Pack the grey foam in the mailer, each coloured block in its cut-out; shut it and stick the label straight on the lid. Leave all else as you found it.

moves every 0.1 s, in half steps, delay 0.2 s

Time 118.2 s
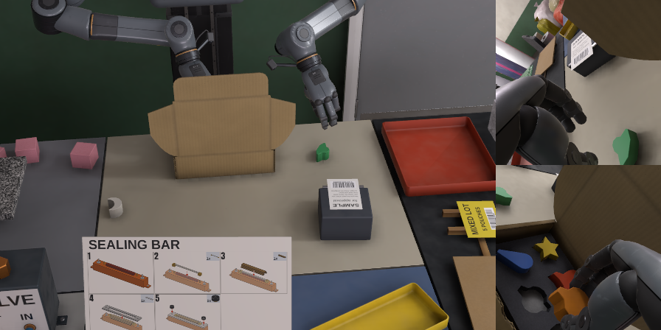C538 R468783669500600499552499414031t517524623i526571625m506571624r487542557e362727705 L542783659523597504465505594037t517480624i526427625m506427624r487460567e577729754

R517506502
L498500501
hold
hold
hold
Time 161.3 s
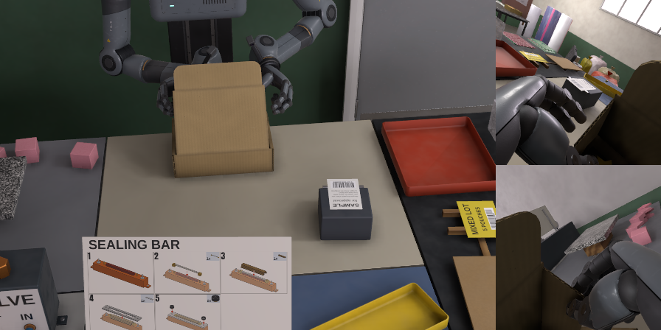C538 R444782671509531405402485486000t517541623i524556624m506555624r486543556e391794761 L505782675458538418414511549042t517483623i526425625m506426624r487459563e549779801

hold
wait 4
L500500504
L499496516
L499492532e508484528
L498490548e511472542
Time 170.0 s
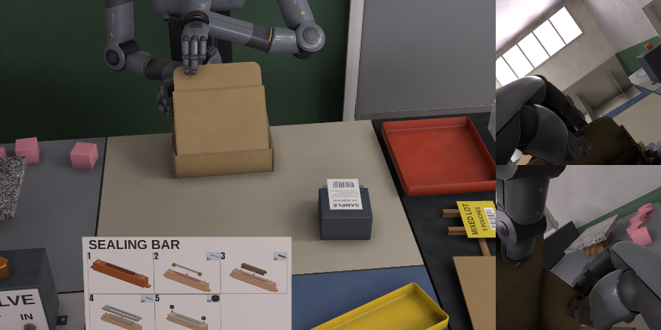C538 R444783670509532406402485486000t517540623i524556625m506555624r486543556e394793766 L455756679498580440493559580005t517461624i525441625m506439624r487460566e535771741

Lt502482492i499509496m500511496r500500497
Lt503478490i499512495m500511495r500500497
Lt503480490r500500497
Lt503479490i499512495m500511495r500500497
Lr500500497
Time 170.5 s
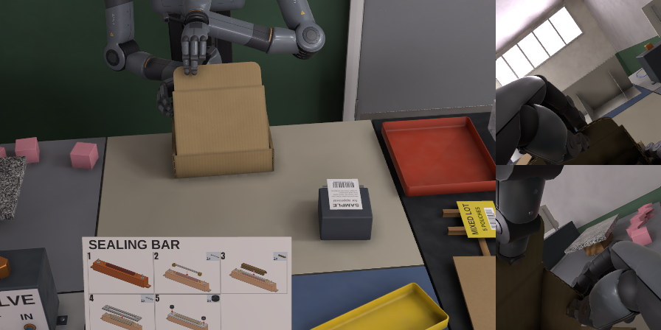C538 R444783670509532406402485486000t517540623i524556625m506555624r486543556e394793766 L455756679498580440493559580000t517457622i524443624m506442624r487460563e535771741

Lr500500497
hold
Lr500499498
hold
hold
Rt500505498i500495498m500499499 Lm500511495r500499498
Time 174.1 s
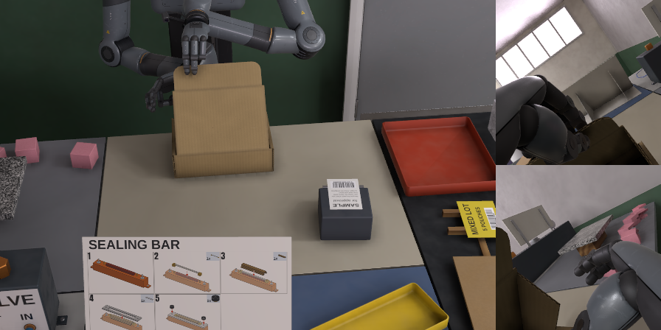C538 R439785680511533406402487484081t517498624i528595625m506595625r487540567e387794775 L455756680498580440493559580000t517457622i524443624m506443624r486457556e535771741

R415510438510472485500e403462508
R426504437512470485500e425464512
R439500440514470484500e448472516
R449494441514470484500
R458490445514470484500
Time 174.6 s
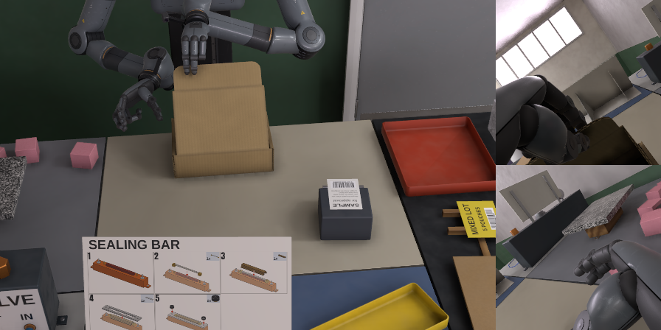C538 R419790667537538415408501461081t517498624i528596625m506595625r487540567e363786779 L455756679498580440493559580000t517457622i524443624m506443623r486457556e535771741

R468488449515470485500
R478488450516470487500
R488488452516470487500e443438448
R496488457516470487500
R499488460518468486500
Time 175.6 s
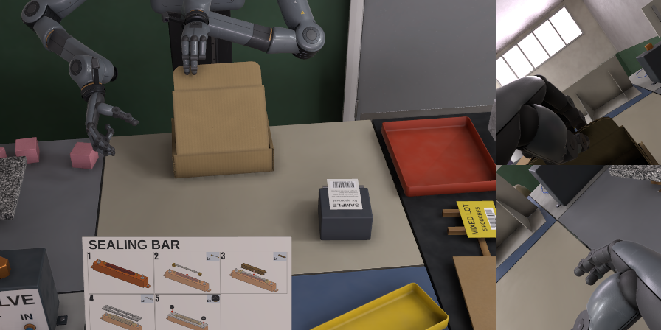C538 R411784644584539462448539424081t517498624i528596625m506595625r487540567e338756759 L455756679498580440493559580000t517457622i524443624m506443623r486457556e535771741

R530504475520470492500e514442432
R536506479520470492500e526466434
R547506482520470492500
R558506485520468492500
R566508488520468494500
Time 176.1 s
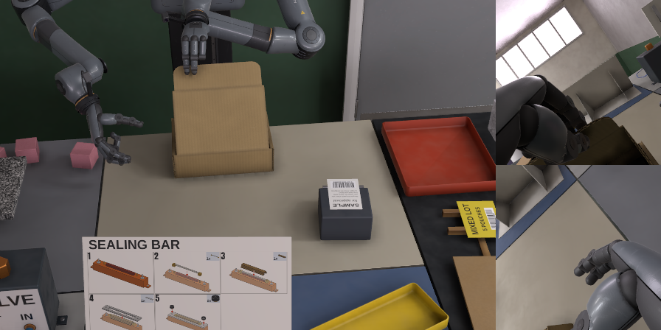C538 R419785638594534493474556421081t517498624i528596625m506595625r487540567e339740741 L455756680498580440493559580000t517457622i524443624m506443623r486457556e535771741

R573510489520468494500
R578512493520470494500
R577510496516476496500
R565510504511484499500
R552510513
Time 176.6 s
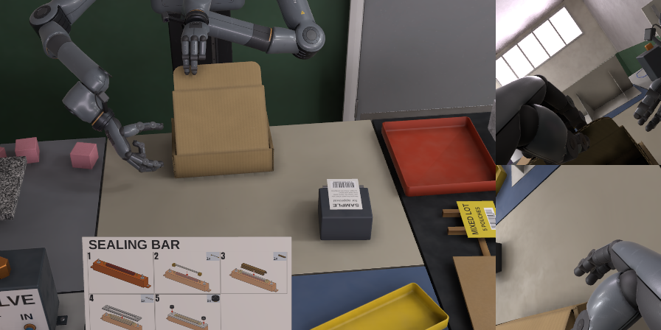C538 R437787635593525526500571429081t517498624i528596625m506595625r487540567e357746725 L455756679498580440493559580000t517457622i524443624m506443623r486457556e535771741

R539510518
R530508518
R520506512502500499500
R509502504
hold
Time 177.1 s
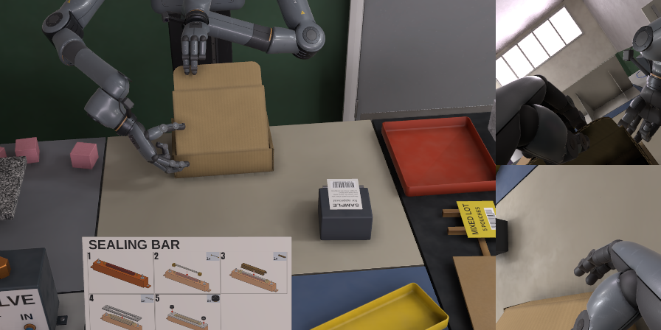C538 R450789638591523534506574433081t517498624i528596625m506595625r487540567e364748721 L455756679498580440493559580000t517457622i524443624m506443623r486457556e535771741

hold
R502498504505500502500 L499498498487498500500
R503498505513500502500e504488491 L500498496474498498500
R502498504514500501500 L501496493469500496500
R501498502512500501500 L502496490467500497500e523486501
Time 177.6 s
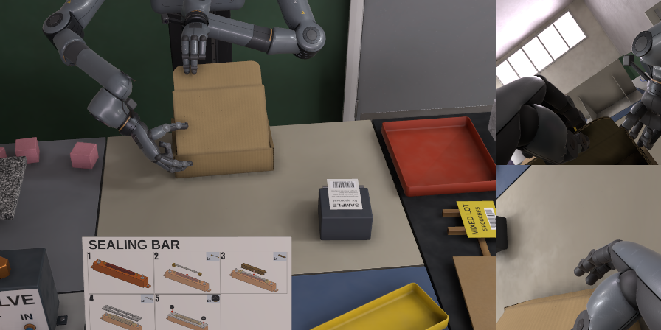C538 R451789639591522535506577436081t517498624i528596625m506595625r487540567e365748720 L455755679499576435492565576000t517457622i524443624m506443623r486457556e535771741

R501500502512500501500 L503498489467500497500t503481492m500512494e522486500
R499500503512500501500 L503498489466500495500e518488500
R500500500510500502500 L501498488467500497500e513492500
R501498497508500503500 L502498487467500497500e511490499
R501498497507500501500 L502502490467500497500t503482492m500513493e508492498
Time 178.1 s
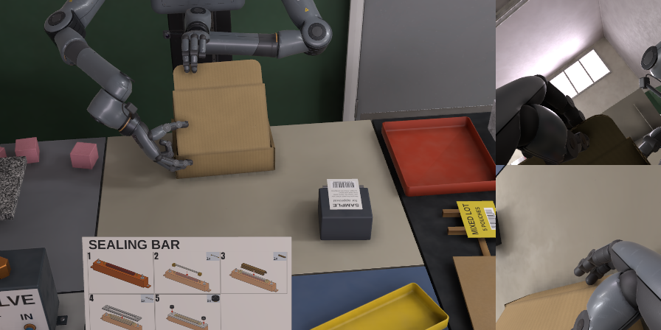C538 R451789640591519537505583445081t517498624i528596625m506596625r487540567e366747718 L455753676501553415495585553000t517456622i524442624m506443624r486457556e541768741

L501504493467500497500e505492497
L500510500467500497500
R499502503497500499500 L500516504467500497500
Rm500498500 L499518507464500496500
L499520507461500495500t503484493i499514494m500515491
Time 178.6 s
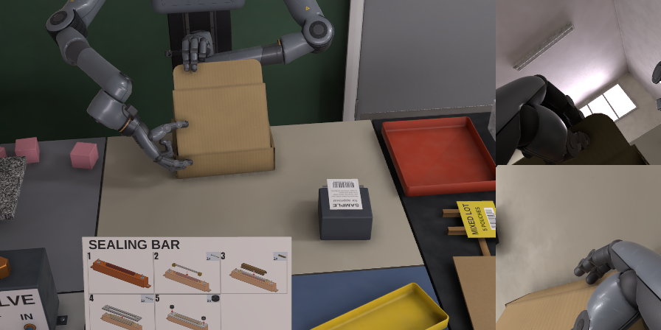C538 R451789640591518538505585448081t517498624i528596625m506597625r487540567e368746717 L455753675502525403497597525000t517455622i525441625m506442624r486457556e542766741

L500522504462500497500
R500500500m500498500 L501522502462500497500e484500486
L500524500461500495500e480498483
Rm500497500 L500526496464500496500e476502485
L502528495478500498500t503486494i499516494e478506493
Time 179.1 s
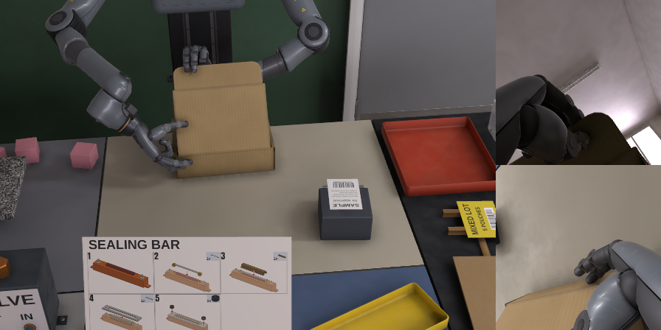C538 R451789640591518537505585447081t517498624i528596625m506597625r487540567e367746718 L455757677502491400500600491000t517455621i525440625m506441624r486457556e540767740

R501502502498500501500 L502528495
Rm500496500 L502530495502498499500
R499502503498498501500 L502532495507498501500
Rm500495500 L501530493508500503500
R501504502499500498500m500494500 L502528490508500503500
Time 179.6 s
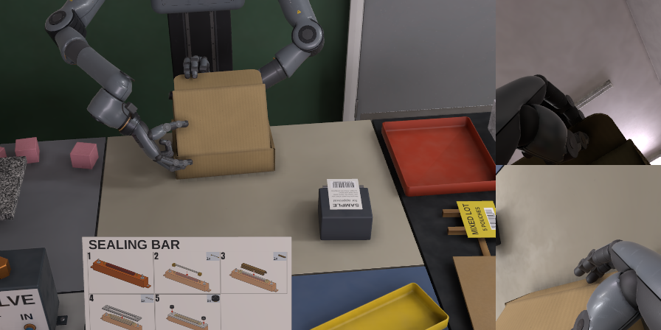C538 R451788640591519537505584445082t517498624i528596625m506598624r487540567e367746718 L455763678502478402502598478000t517455622i525441624m506442624r486457556e536768739

R499502503497500499500 L502524490
L503520492504498500500t503483493i499512496m500514493
R501502502 L502514495
R501502502m500494501 L502508495
Lt503480492i499510496
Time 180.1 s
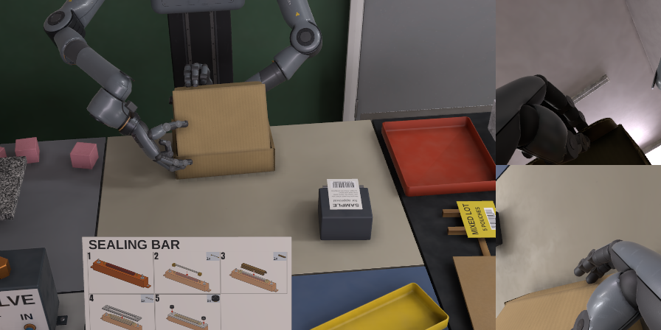C538 R451789640591520537505582443081t517498624i528596625m506597624r487540567e366747719 L455769677502482402501598482000t517458623i524444624m506443623r486457556e535770740

hold
Rm500494500 Lt503485494i499508497m500511495
L502506490509498500500t501495498i500503499m500504498
Rm500494500 L502508487517496502500t500501500i500499500m500499500
R502502504497500499500 L502512490522496504500t500501500i500499500m500499500
R501502506496500500500m500494500 L502514495527498504500t500501500i500499500m500499500
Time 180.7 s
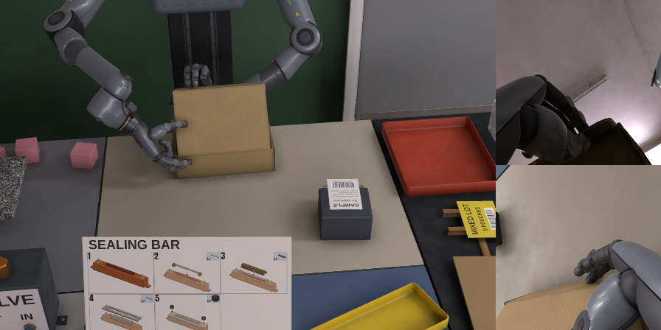C538 R451789640591520537505582443081t517498624i528596625m506596625r487540567e366747719 L455769677502484401501599484000t517459623i524443624m506442623r486457556e535771741

R501502506496500500500m500494500 L501516497531500504500t500501499i500499499m500500499
R501502506496500500500 L502518499536500504500t500506499i500496499m500498499r500501502
R500502504495500498500 L502518499539500505500t501514499i501490499m500491499r500501505e514504513
R500502504495500498500 L502516499539500505500t501516499i501488500m500491500r500503506
R501502506495500498500 L502516499539500505500t500510500i501493500m500492500r500502506
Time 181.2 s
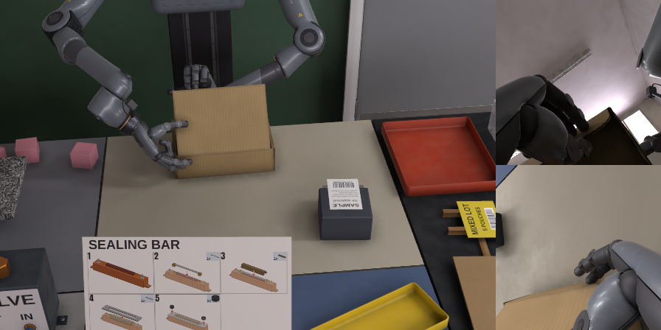C538 R451789641591522536505579439081t517498624i528596625m506595624r487540567e364747720 L455773677504508400499600508013t516465623i525438624m506434624r486457557e537773744

R501502506493500499500 L501514497537498505500t500503501i500499501m500496501r500501505
R501502506493500499500t497500499 L501512497537500505500t500499501m500499501r500500504
R501502506493500499500 L502508499534500505500i500502500m500501501
Rt496500499m500496500 L500506500527500504500m500502501
R500504504496498500500 L502502499520500503500m500503501e502498499
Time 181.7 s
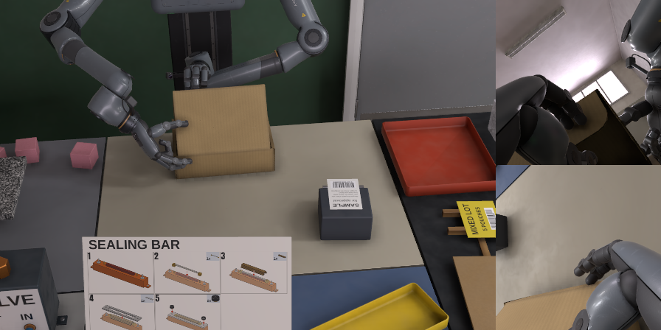C538 R451789641591523534506575434080t519498624i528596625m506594625r487540567e362748722 L455778677503540408495592539036t517478624i526429625m506422624r487460565e540774748

Rt496500500 L501502497513500502500m500503501
Lm500502501
R502502504500500500500m500497500 Lm500501501
hold
Rt497500500
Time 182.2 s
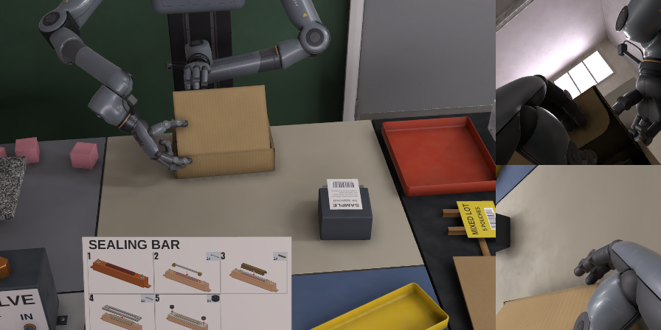C538 R451789642591524533506572431080t517498623i528596625m506594625r487540567e361749722 L455778678502552415493585552033t517477624i526430624m506426624r487460566e541774749

L501502497502500499500
L502502499m500499502
Rm500498500 L502502504503502501500
R501504506493500499500 L500510509505502502500
R500506509486500499500 L500520513510500502500
R500506509483500498500 L499524516512500501500m500499500
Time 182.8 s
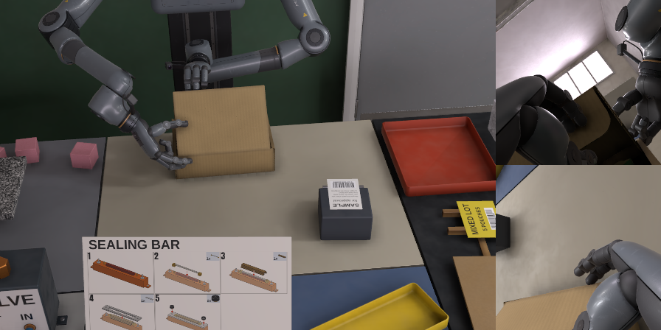C538 R451789642591524533506572431080t517498624i528596625m506594624r487540567e361749723 L455778679502553415494585552032t517477624i526430624m506427625r487460566e541774749

R500506509483500498500 L499526516512500501500
R500508509483500498500 L499528514512500501500
R500508509483498498500m500499501 L500528513513500502500
R500508509481498499500 L499528512513500502500m500498500
R500508509481500499500 L500528509512500501500
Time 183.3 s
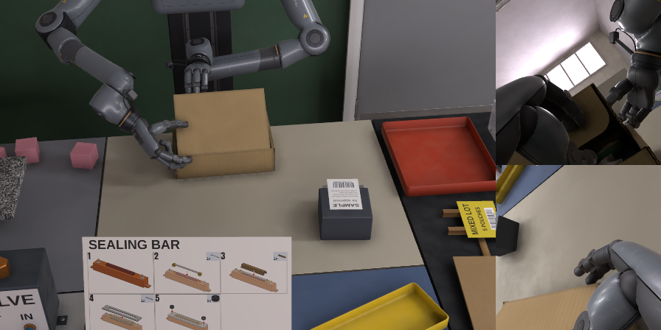C538 R451790643592527529507562422080t516498624i528596625m506594624r487540567e358751726 L454784683501559420494580559032t517477624i526430624m506427625r487460566e541777752

R500508509483500498500m500499500e487504514 L499530507512500501500
R500508509483500498500 L500530504512498501500
R500508509483500498500m500500499 L500528504513498502500e497502504
R502508508483500498500t498499500 L499522503513500502500
L502512499
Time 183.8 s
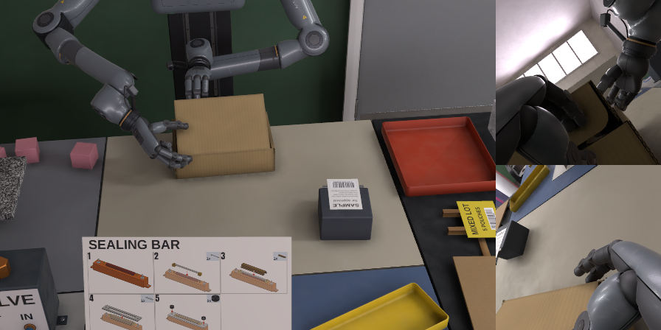C538 R451792645592530525508548412080t516499624i528596625m506595625r487540567e355752730 L454792686501567426493574567033t517477624i526430624m506426624r487460566e540779755

R501506502
R501504502t498498500 L502504495m500497501
hold
Rt498498499m500498500 L500502496
Rt500504500i500498500m500496500 Lm500497501
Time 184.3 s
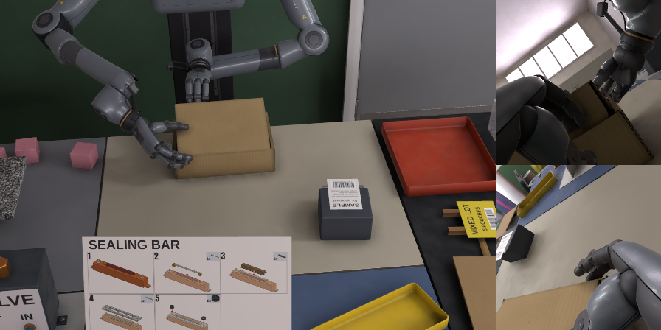C538 R451792646592531522508541409081t516499624i528596625m506596624r487540567e354753732 L454794687500570429492571570032t517477624i526430624m506427624r487460566e541779756

R501504502498500501500t501512501i500495501m500493501r500500497 L499500503
R501506502496500500500t501518501i499492501m500490500 L498498510
R502506504493500499500t500511501i500495500m500492500r500500497 L499496519m500497500
R501506506491498500500t498505500r500500497 L498490526m500499500
R499508507486498499500t497500499r500500497 L496484531m500503499
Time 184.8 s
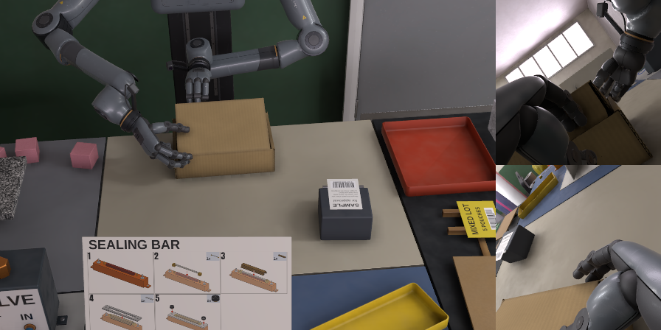C538 R451793645592532522508539408066t519508625i527589626m506592624r487540564e354754732 L454794689500570429492571570033t517477624i526430624m506424625r487460566e541779756

R499512507481500499500t496499499r500500497 L497480529m500505500
R499514507477500499500t496498499 L498486517m500505500
R500516509474500498500m500497500r500501499 L498496505m500503500
R499516507473500496500r500501501
R499516507476500497500r500501502
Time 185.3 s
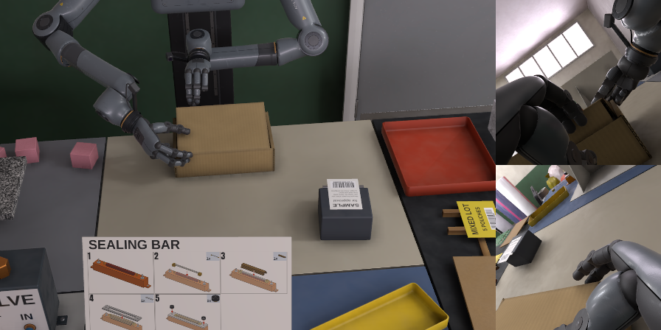C538 R451794647593534517509524403065t521508624i527588625m506590624r487540560e353756735 L453791695500571429492570571031t517477624i526430624m506429625r487460566e540780759

R499512507481500499500r500500503
R500510504486500499500
Rt496498499r500499502
Rr500500502
hold
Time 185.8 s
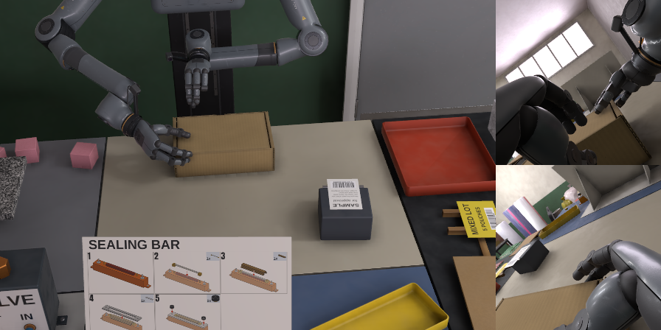C538 R450796648594534510508507401064t521508624i527588625m506589624r487541563e353761739 L453791695500571429492570571031t517477624i526430624m506429625r487460566e540780759

R501506502498498501500 L500500500
Rt495498500r500500501
hold
L502498499t500498500i500502501m500503500
Rr500500501 L511492494502500499500t500496499i500501500m500502499
L522484486506502499500t501488497i500505499m500506498r500500498
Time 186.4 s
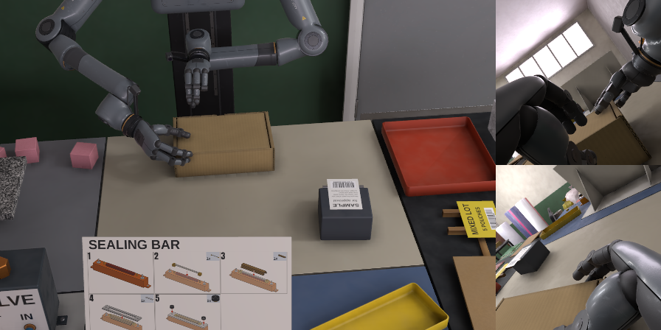C538 R450796648594534511509506401064t522507624i527588625m506589624r487540564e353761739 L453791695500571429492570571031t517477624i526430624m506429625r487460566e540780759

L539470471511504499500t500499500i500501500m500501500r500500501e540472490
L556458457514504497500r500500501e554458487
L567452442516504496500m500498501r500500501e560448489
L572454435514506497500e560444493
L574458430512504498500e560442498
